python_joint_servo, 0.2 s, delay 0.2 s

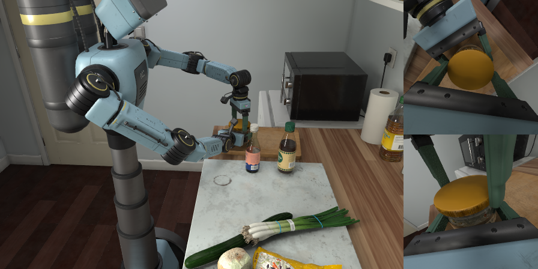R joints 46 -12 -90 48 -132 -7 3, 446 286 42, 37 90 -22, 93 -38 -1, 93. L joints 57 51 -67 101 -110 89 -109, 444 281 91, 1 -1 -100, -44 90 -1, 96. Torso joints 425. Camera 447 -1073 751, -11 88 -47, 99 11 -3
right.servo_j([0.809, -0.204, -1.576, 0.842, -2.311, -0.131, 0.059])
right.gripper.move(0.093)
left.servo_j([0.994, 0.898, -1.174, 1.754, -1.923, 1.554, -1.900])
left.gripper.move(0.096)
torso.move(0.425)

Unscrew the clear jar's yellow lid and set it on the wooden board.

right.servo_j([0.766, -0.214, -1.498, 0.839, -2.333, -0.102, -0.001])
right.gripper.move(0.084)
left.servo_j([0.942, 0.881, -1.099, 1.749, -1.960, 1.592, -1.115])
left.gripper.move(0.087)
